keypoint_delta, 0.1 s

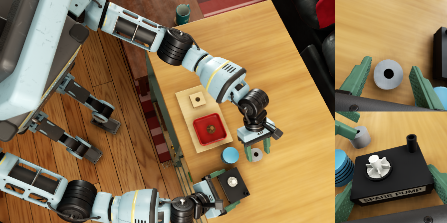R 223 953 11, 80 49 36, 40 2 -92, 100. L 325 924 122, 26 73 -63, -92 -2 -40, 58. Camera 972, 2 96 28, 100 -2 0

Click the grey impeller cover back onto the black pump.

R500500500506500487494500514 L500519500500500500500500500
